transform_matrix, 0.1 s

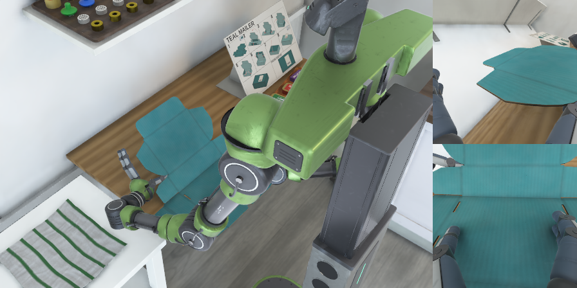R 396 -40 895, 85 7 -52, 11 -99 5, 126, tips 0 -85 139, 12 83 141, -12 86 139. L 610 98 993, 54 -77 33, -47 -60 -64, 126, tips 0 103 126, 12 -102 129, -12 -102 129. Base. Camera -318 811 2221, 46 -54 -71, -76 -65 0
right matrix: 0.512 0.110 0.852 0.396 0.100 -0.993 0.068 -0.040 0.853 0.051 -0.519 0.895; gripper: 0.126; thumb: 0.000 -0.085 0.139; index: 0.012 0.083 0.141; middle: -0.012 0.086 0.139
left matrix: -0.697 -0.470 0.542 0.610 -0.194 -0.604 -0.773 0.098 0.690 -0.644 0.330 0.993; gripper: 0.126; thumb: 0.000 0.103 0.126; index: 0.012 -0.102 0.129; middle: -0.012 -0.102 0.129
base: 0.000 0.000 0.000

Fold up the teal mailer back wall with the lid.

right matrix: 0.524 0.105 0.845 0.396 0.111 -0.992 0.054 -0.042 0.845 0.065 -0.531 0.884; thumb: 0.000 -0.072 0.145; index: 0.012 0.074 0.146; middle: -0.012 0.076 0.144
left matrix: -0.696 -0.487 0.528 0.583 -0.161 -0.611 -0.775 0.100 0.700 -0.624 0.347 1.014; thumb: 0.000 0.104 0.126; middle: -0.012 -0.103 0.127
